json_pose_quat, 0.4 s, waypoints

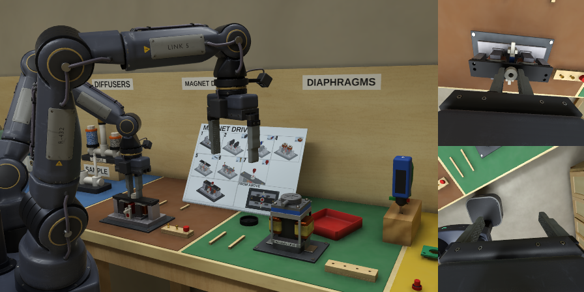R 375 -416 310, 0 0 -100, 0 -100 0, 110. L 407 120 92, 0 0 -100, 35 -94 0, 25. Base. Camera -184 -1082 499, 60 77 -20, 78 -62 -4
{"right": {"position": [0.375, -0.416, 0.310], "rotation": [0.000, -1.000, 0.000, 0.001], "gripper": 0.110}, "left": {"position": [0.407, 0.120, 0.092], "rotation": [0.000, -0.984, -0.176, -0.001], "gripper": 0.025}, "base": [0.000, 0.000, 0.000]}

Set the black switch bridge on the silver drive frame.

{"right": {"rotation": [0.000, -1.000, 0.000, 0.000]}, "left": {"position": [0.407, 0.120, 0.088], "gripper": 0.000}, "base": [0.000, 0.000, -0.001]}
